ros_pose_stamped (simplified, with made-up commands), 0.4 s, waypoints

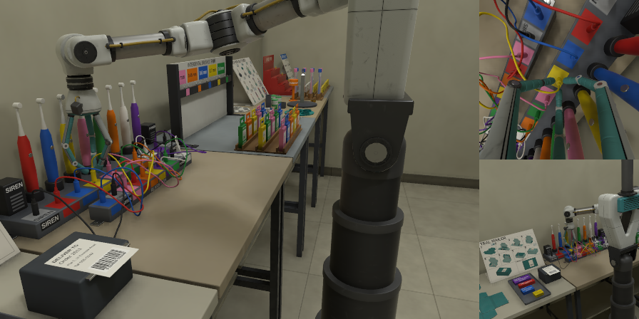R 673 -113 77, 0 0 -100, 100 -1 0, 20, tips 0 -16 199, 14 8 199, -15 8 199. Base. Camera 45 644 391, 28 -91 -31, -96 -29 -1
pose: {position: {x: 0.6729, y: -0.1128, z: 0.0768}, orientation: {x: 0.712, y: 0.702, z: 0.000, w: 0.001}}
gripper: {position: 0.0200}
thumb: {thumb_x: 0.0000, thumb_y: -0.0164, thumb_z: 0.1992}
index: {index_x: 0.0141, index_y: 0.0081, index_z: 0.1994}
middle: {middle_x: -0.0145, middle_y: 0.0081, middle_z: 0.1993}
base: {forward: 0.0000, left: 0.0000, turn_left: 0.000}

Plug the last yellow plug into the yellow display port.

pose: {position: {x: 0.6726, y: -0.1123, z: 0.0808}, orientation: {x: 0.712, y: 0.702, z: 0.000, w: 0.001}}
gripper: {position: 0.0146}
thumb: {thumb_x: 0.0000, thumb_y: -0.0132, thumb_z: 0.1992}
index: {index_x: 0.0109, index_y: 0.0066, index_z: 0.1993}
middle: {middle_x: -0.0115, middle_y: 0.0066, middle_z: 0.1992}
